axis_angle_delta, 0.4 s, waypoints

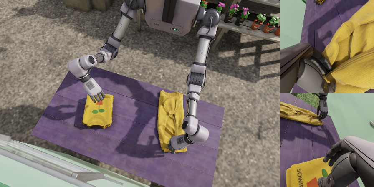R 577 -256 159, 3 6 -100, 50 86 7, 36, tips 15 21 124, 23 73 125, 5 72 125, -13 73 122, -34 74 110. L 684 280 32, 15 19 -97, -38 92 12, 29, tips 15 -25 124, 23 -69 125, 5 -68 125, -13 -69 122, -33 -70 110. Base. Camera 908 110 1138, -39 -13 -91, -33 94 1

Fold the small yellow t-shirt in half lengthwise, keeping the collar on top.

right thumb: 0.0 0.0 0.0; index: 0.0 0.0 0.0; middle: 0.0 0.0 0.0; ring: 0.0 0.0 0.0; little: 0.0 0.0 0.0
left position: 0.1 -0.2 1.8; gripper: 4.1; thumb: 0.0 0.6 0.0; index: 0.1 -0.6 0.0; middle: 0.0 -0.7 0.0; ring: -0.1 -0.6 0.0; little: -0.1 -0.6 0.0
base: 0.0 0.0 0.0
